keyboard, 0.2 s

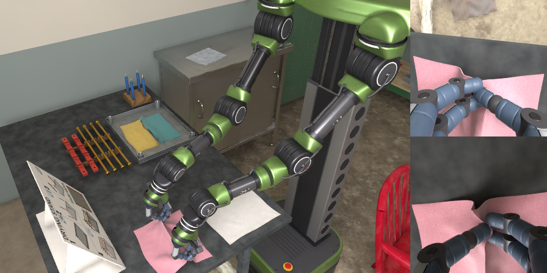R -178 1076 904, 0 100 0, 86 0 52, 0, tips 0 5 141, 12 16 145, -12 16 145. L -68 1075 740, 0 100 0, -83 0 -56, 0, tips 0 3 141, 12 -4 142, -12 1 146. Base. Camera 1918, 0 61 80, 100 0 0

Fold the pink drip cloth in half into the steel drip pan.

R> a1 r6 L> d1 r5
